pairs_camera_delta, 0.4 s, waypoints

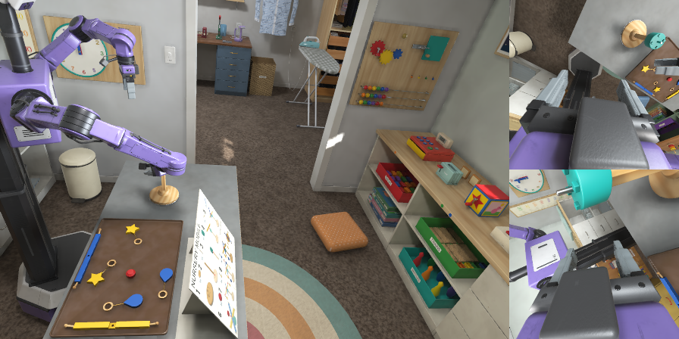R -451 -27 1278, -75 -3 66, 19 95 25, 70. L -547 -341 1349, -12 82 56, 47 54 -70, 94. Base. Camera 992, 12 -82 -56

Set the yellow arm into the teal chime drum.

R: position x=+45 y=+123 z=-48 rotation rx=-33.0 ry=+23.1 rz=+58.7 | L: position x=+0 y=+0 z=+0 | base forward=+0 left=+0 turn_left=+0.0
